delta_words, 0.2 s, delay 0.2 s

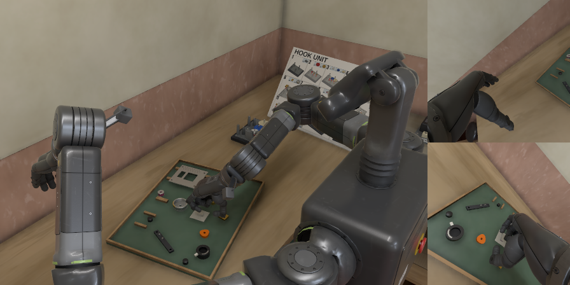R -26 784 827, -1 100 0, -94 -1 34, 20, tips 17 23 106, 17 72 107, 6 44 74, -10 40 66, -21 39 60. L -286 520 616, 0 100 0, 78 0 -63, 96, tips 15 12 123, 21 -106 124, 4 -106 125, -13 -107 122, -28 -104 102. Base. Camera 845, -1 55 84, 100 1 0

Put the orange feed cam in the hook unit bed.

R left 9 down 25 near 25 ccw 1 close 1t499500500i500500500m500500499r500500499l500500500 L right 1 tipaway 0 B500500500
